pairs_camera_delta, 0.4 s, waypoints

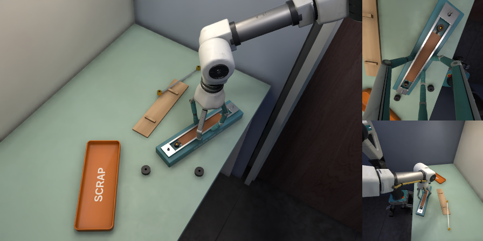R 70 25 1009, -5 57 82, 62 66 -42, 49, tips 0 -32 204, 26 16 204, -26 16 204. Base. Camera 881, 5 -57 -82

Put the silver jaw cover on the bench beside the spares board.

position x=+1 y=-4 z=-3 rotation rx=+0.0 ry=+0.0 rz=-0.1 grip=-17 thumb thumb_x=+0 thumb_y=+11 thumb_z=-1 index index_x=-9 index_y=-9 index_z=-1 middle middle_x=+8 middle_y=-9 middle_z=-1 | base forward=+0 left=+0 turn_left=+0.0
